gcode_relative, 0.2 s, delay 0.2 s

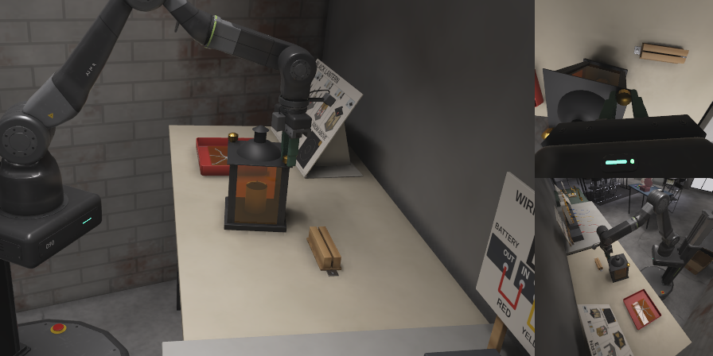R 604 268 197, 0 0 -100, 71 -70 0, 25. Base. Camera 1028 -965 738, -33 85 -42, 92 39 8

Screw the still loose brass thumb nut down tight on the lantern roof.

G91 G1 X-0.2 Y-0.7 Z0.0 A0.0 B0.0 C-0.2 S39.5
